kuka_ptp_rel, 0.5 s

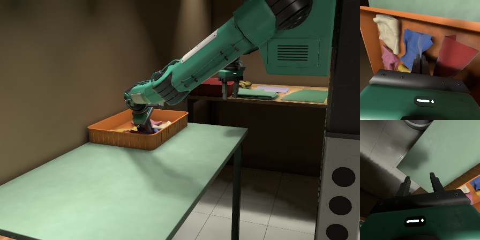R joints 34 84 -63 133 -114 72 87, 348 -382 178, 1 1 -100, 58 81 1, 54. L joints 53 -5 -68 42 76 -57 -147, 660 -162 50, 0 -55 -84, 0 84 -55, 3. Torso joints 788. Base. Camera -27 1189 489, 36 -90 -26, -93 -37 -1

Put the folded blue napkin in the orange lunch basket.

L: PTP_REL {A1 -0.54, A2 -0.30, A3 -0.01, A4 -1.45, A5 -0.23, A6 0.70, A7 -1.29}
L: GRIP(3.6)
